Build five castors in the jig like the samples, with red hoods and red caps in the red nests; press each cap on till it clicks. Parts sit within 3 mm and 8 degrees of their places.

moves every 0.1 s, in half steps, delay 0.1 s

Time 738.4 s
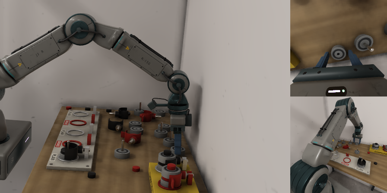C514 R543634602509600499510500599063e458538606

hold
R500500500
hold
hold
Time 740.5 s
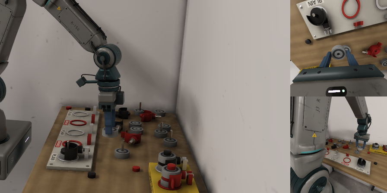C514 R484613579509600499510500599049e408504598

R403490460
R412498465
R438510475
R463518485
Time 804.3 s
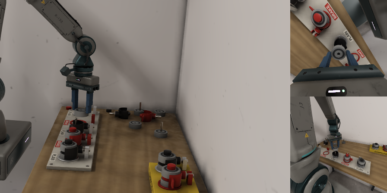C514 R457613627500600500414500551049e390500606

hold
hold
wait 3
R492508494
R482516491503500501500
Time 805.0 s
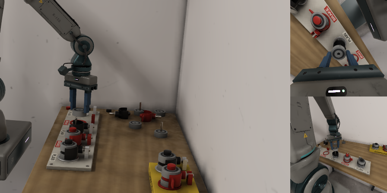C514 R456613627500600500414500551049e389500606

R485520493
R492522496
R500528500
R500532500
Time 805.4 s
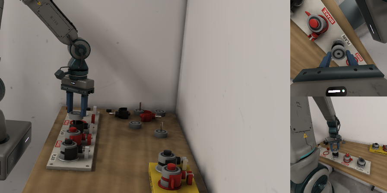C514 R454617626500600501414499551049e390500606

R500528500
R500522500
R500512500
R500506500
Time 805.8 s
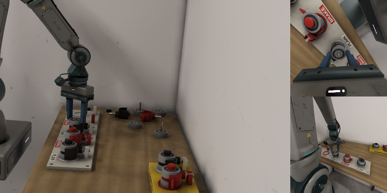C514 R454622626499600501414499551049e395501606

hold
hold
R500500500500500500511
hold
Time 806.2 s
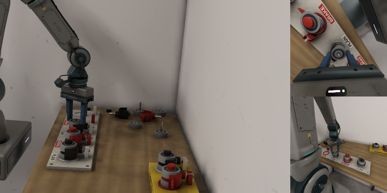C514 R454623626500600501414499551049e395501606

hold
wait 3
R503484508
R505468521
R514464552
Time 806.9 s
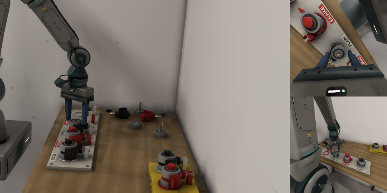C514 R454622626500600501414499551060e395501606

R523476585502498499492
R529490607504496499500
R529498615506494498486
R529504615506494498500
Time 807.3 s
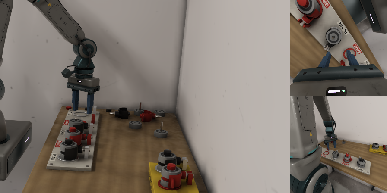C514 R458617641500600502413499550052e398502608

R532506616508494497492
R532506616508494497500
R530504617507492495500
R530504617507492495500
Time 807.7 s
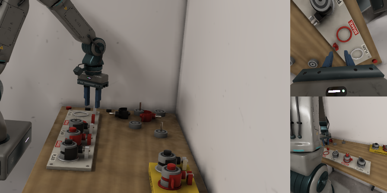C514 R465618664502600506411499546036e411506614

R530504617507494495500
R531506614508494497500
R531506612508494497500
R529506608505494496500
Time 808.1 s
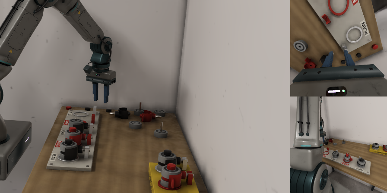C514 R471619688504599509409500542036e423512625

R526504599505496496500
R520502576
R515500548
R506500523
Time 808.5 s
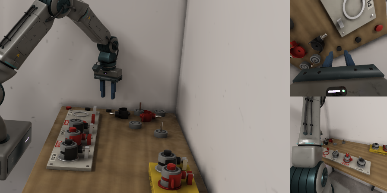C514 R477620708505599512408500539036e430521636

hold
hold
hold
hold
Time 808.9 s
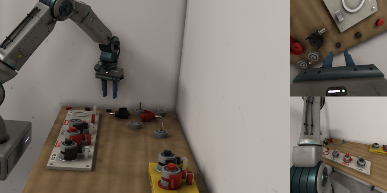C514 R478620711505599513408500539036e431522638

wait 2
R500520500
R502540499
R502562499
R501566497500498500500
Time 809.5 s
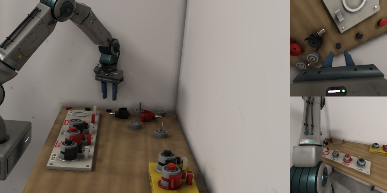C514 R478624711505599513408500539036e432523638

R499554498
R500536500
R500518500
hold
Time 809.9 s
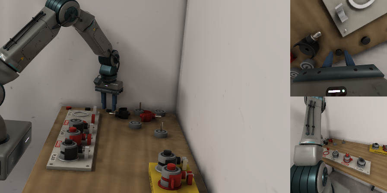C514 R478635711505599513408500538036e436527641

hold
R499498498500500500464
hold
hold
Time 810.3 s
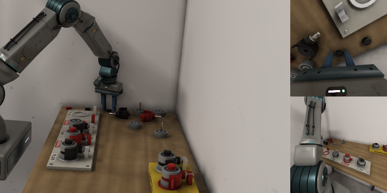C514 R478636710505599513408500538034e436528641

hold
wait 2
R499480496
R495460485
R489446455500502500500
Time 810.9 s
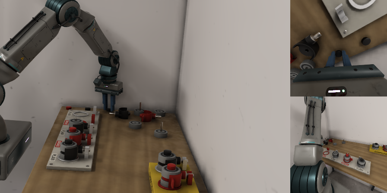C514 R478633710505599513408500538021e435527641

R480448424500504500500
R474458401500506500500
R470470390500508500500
R469478386498508501500
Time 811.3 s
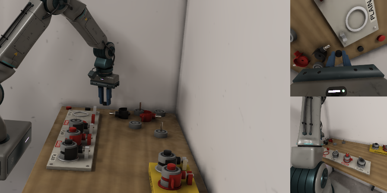C514 R473624694506599513409500541021e428517630

R469480386498510501500
R469482386498510501500
R471484385498510501500
R471482385498510501500
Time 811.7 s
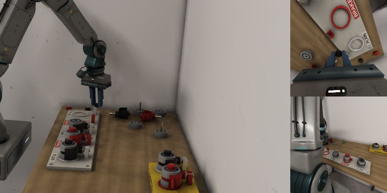C514 R467620671507599512412500547021e415507617

R471482385500510500500
R468482384500510500500
R469484386498510501500
R471486392498508501500
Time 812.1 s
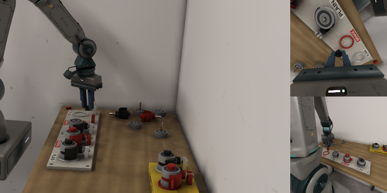C514 R460616648508599512415500553021e398502608

R474490401498506501500
R480500424
R487506451498502501500
R496508476
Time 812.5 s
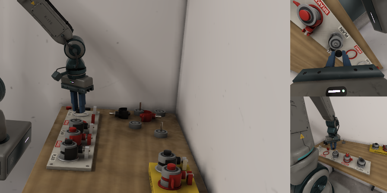C514 R455615630508599512417500556021e385500606

R499502492
hold
hold
hold
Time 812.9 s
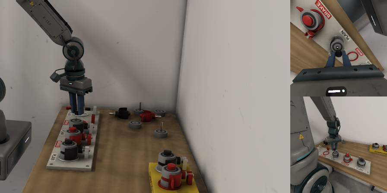C514 R454616628508599511418500557021e384500606

R500500500
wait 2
R499508490
R495514480
R496518482
R497518492
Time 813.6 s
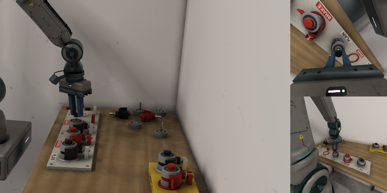C514 R454617626508599511418500557021e385500606

R499518498
R500518500
R500524500
R502522499
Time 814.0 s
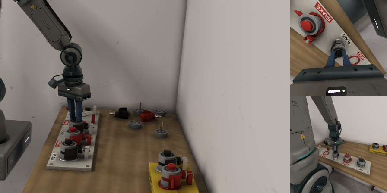C514 R454621626508599511418500557022e387500605

R500520500
hold
hold
R500510500
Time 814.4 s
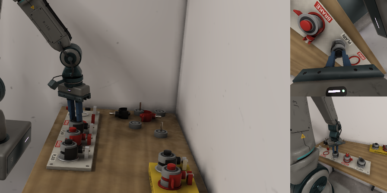C514 R454621626509599512418501557021e388500605

R500502500
hold
R500502500501500502512
hold
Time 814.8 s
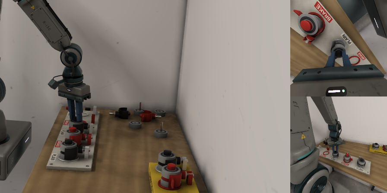C514 R454621626508599511418500557022e387500605

hold
R500498500
hold
hold
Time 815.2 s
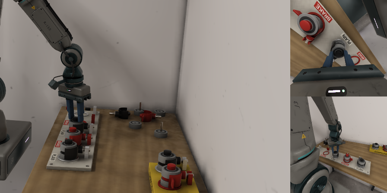C514 R454621626508599512418500557033e388500605

hold
R500482500
R502460499
R502430499
R504412501
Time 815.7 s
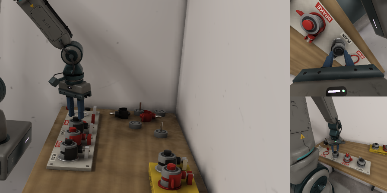C514 R454617626508599512418500557033e385500605

R512398504
R523400507498500501494
R551428514
R579466519496500501500
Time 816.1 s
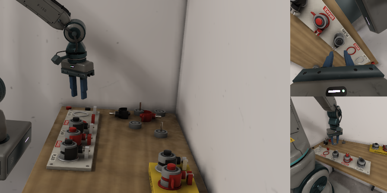C514 R456598626508599512418500557027e374500606

R597504523497500503500
R604524525495500504500
R604532525495500504500
R605532527
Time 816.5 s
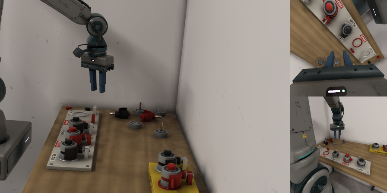C514 R474595630506599509418500557027e392501605

R603532528496500501500
R602532526494500502500
R605532527494500502500
R605532527496500501500
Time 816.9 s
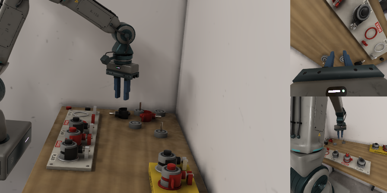C514 R495602635503600505418500557027e417507606

R602530526497500503500
R602532524495500504500
R593536523
R579540519496500499500
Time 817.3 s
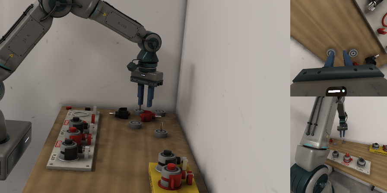C514 R516608640500600502418499557027e438519610

R551538512
R526534508
R507518502
R502506499
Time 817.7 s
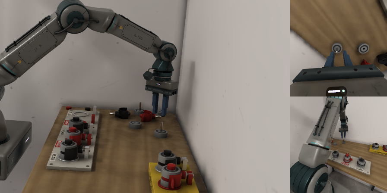C514 R528616643500600500418500557027e449530614

hold
hold
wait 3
R510512503
R518528504501500502500
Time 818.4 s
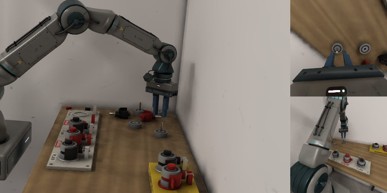C514 R528617643500600500418500557027e449530614

R517546505
R509552501
R500544500
R500530500
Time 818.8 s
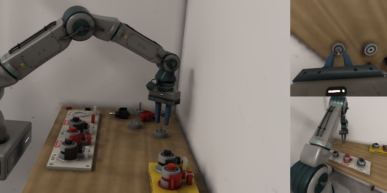C514 R531626644499600500418499557027e454535615

R500514500
hold
hold
R500500500500500500472
hold
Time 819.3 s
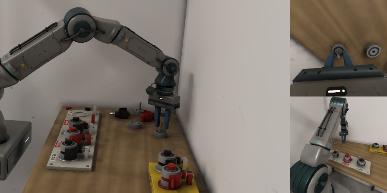C514 R531629644500600500418500557027e455536615

hold
hold
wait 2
R492482501
R479466501
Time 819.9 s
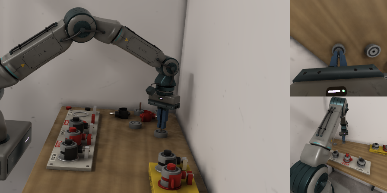C514 R531629644500600500418500557006e455536615

R451454504
R422454508
R399460514
R388468514
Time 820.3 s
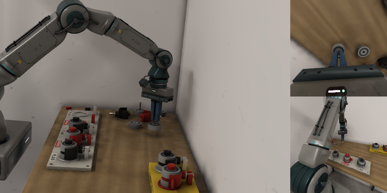C514 R522621645500600500418500557006e447527614

R386474514
R386476512
R386476514
R386476512
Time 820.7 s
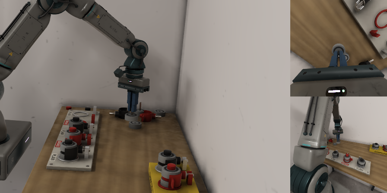C514 R499615648500600500418500557006e430514613

R388476512
R388478512
R386488514
R390502513
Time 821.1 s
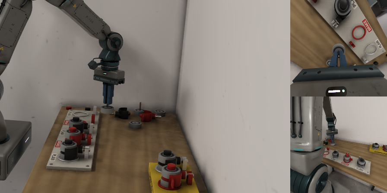C514 R476610651500600500418500557006e412505612

R407530511
R431554509
R461558505
R485544501
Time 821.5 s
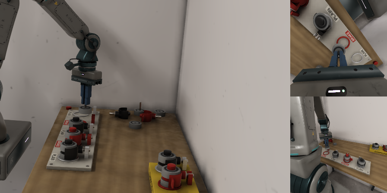C514 R457615653500600500418500557006e401503612

R497524499
R500508500
hold
hold
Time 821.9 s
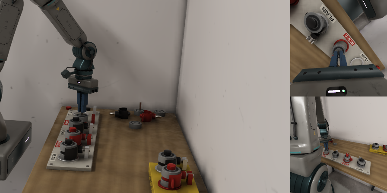C514 R455622654500600500418500557006e404503613

hold
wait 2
R490508501
R480516503502500499500
R482520502
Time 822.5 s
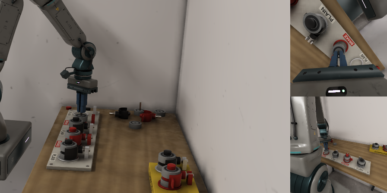C514 R454623654500600500418500557006e404503613

R492516501
R500510500
hold
hold
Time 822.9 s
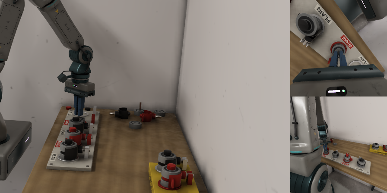C514 R452625654500600501418500557006e405504613

R500500500500500500518
hold
hold
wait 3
R499480498
